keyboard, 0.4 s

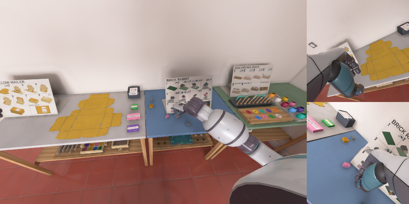R 185 635 506, 8 100 3, -31 0 95, 0, tips 21 51 153, 25 67 155, 9 54 85. L -613 318 235, 0 100 1, 33 1 -95, 36, tips 21 -30 154, 30 -86 154, 5 -87 154. Base. Camera 711, 0 69 73, 100 0 0

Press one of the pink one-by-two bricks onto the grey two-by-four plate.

R> d11 r2 w28 i1 q15 l2
